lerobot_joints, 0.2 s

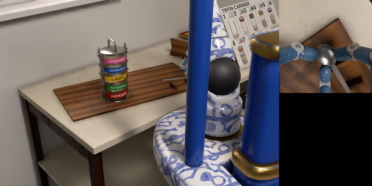R joints 11 40 -19 98 19 47 -158, 499 -191 875, -1 4 -100, -48 87 4, 25, tips 0 -22 132, 18 12 134, -16 8 131. Torso joints 533. Camera -723 571 1531, 82 -34 -46, -39 -92 -3
{"j1.pos": 10.8, "j2.pos": 39.6, "j3.pos": -18.6, "j4.pos": 98.2, "j5.pos": 18.7, "j6.pos": 47.1, "j7.pos": -157.7, "grip.pos": 18, "thumb_x.pos": 0.0, "thumb_y.pos": -22.1, "thumb_z.pos": 131.7, "index_x.pos": 18.3, "index_y.pos": 11.9, "index_z.pos": 133.6, "middle_x.pos": -15.9, "middle_y.pos": 8.2, "middle_z.pos": 131.2, "t1.pos": 533.3}

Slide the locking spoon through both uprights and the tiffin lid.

{"j1.pos": 8.7, "j2.pos": 36.1, "j3.pos": -19.3, "j4.pos": 97.6, "j5.pos": 17.0, "j6.pos": 51.0, "j7.pos": -154.8, "grip.pos": 7, "thumb_x.pos": 0.0, "thumb_y.pos": -11.0, "thumb_z.pos": 124.6, "index_x.pos": 0.3, "index_y.pos": -1.0, "index_z.pos": 117.5, "middle_x.pos": -1.9, "middle_y.pos": 1.3, "middle_z.pos": 120.2, "t1.pos": 533.4}
